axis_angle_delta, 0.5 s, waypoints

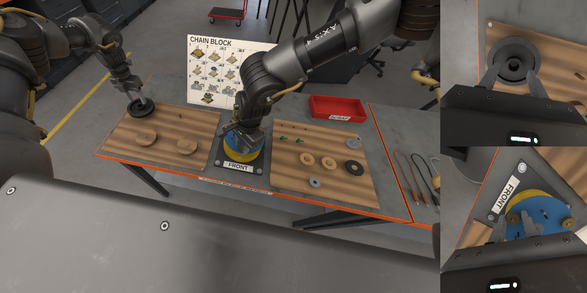R 418 -9 103, 0 0 -100, 68 73 0, 33. L 599 507 74, 0 0 -100, -3 -100 0, 58. Base. Camera 117 14 588, 51 10 -86, 19 -98 0

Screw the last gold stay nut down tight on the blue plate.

right position: 0.0 0.0 -0.1; rotation: 0.00 0.00 1.00 5.0; gripper: 1.5
left position: 0.0 0.0 0.0
